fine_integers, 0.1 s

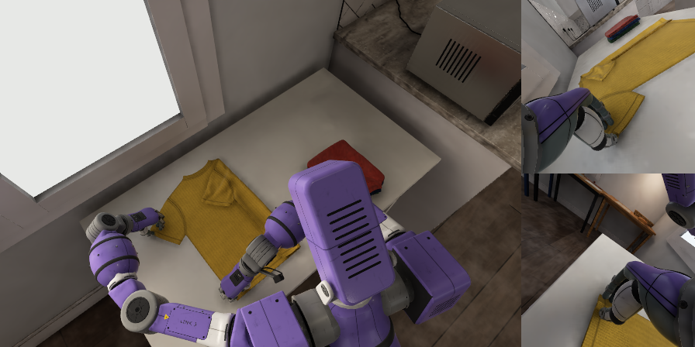R 257 227 16, 0 0 -100, -24 97 1, 17, tips 15 30 124, 21 61 126, 4 62 125, -12 62 122. L 561 418 17, 1 -2 -100, -38 93 -3, 16, tips 15 -31 125, 21 -62 126, 4 -62 126, -12 -62 122. Base. Camera 46 231 1114, 46 -18 -87, -38 -93 -1
25715,22707,1594,3846,-31162,-80,1661,1459,3015,12439,2098,6141,12582,418,6213,12525,-1220,6197,12206,56060,41802,1679,-5999,30771,-412,1592,1488,-3075,12455,2097,-6172,12555,410,-6162,12576,-1241,-6221,12158,0,0,0

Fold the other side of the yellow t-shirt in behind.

25848,22417,1393,3847,-31156,-75,768,1466,3459,12437,2098,5494,12524,418,5730,12524,-1220,5609,12206,56167,41367,1430,-5993,30798,-426,636,1487,-3561,12454,2097,-5580,12554,410,-5580,12573,-1241,-5732,12157,-1,-14,1
